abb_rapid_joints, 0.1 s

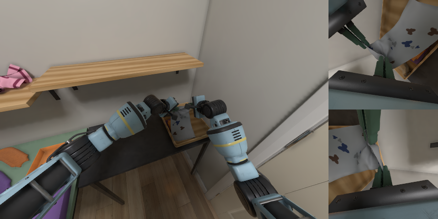R joints 56 9 -17 93 17 -65 -86, 686 -155 177, 79 25 -55, 53 15 83, 3. L joints 82 8 -61 72 47 -47 -103, 667 -72 163, 55 -58 -61, -14 65 -75, 3. Torso joints 439. Base. Head 0 42. Camera 179 0 598, 74 0 -67, 0 -100 0
T_ROB_R: MoveAbsJ [56.4,9.3,-17.4,92.8,17.4,-65.5,-86.2], vmax, fine, tool0;
T_ROB_R: g_MoveTo 2.7;
T_ROB_L: MoveAbsJ [81.6,8.3,-60.8,71.8,46.9,-47.5,-103.3], vmax, fine, tool0;
T_ROB_L: g_MoveTo 3.0;
Set_torso [439.1];
Set_base [0.0,0.0,0.0];
Set_head [0.0,42.0];

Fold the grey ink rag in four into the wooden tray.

T_ROB_R: MoveAbsJ [56.7,9.2,-17.4,92.4,17.4,-65.4,-86.3], vmax, fine, tool0;
T_ROB_R: g_MoveTo 3.7;
T_ROB_L: MoveAbsJ [81.8,8.1,-60.8,71.2,47.1,-47.3,-103.7], vmax, fine, tool0;
T_ROB_L: g_MoveTo 3.9;
